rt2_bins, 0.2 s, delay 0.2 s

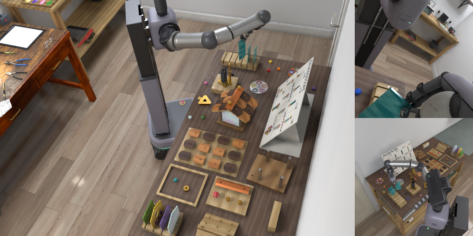R 466 -206 221, -12 -7 -99, -51 86 1, 0, tips 13 35 104, 20 45 106, 6 46 105, -9 35 47. Base. Camera 89 -1759 1527, -3 64 -77, 98 -12 -13

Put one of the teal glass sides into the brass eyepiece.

0 128 127 128 128 128 128 255 128 128 128 128 128 128 128 128 128 128 128 128 128 128 128
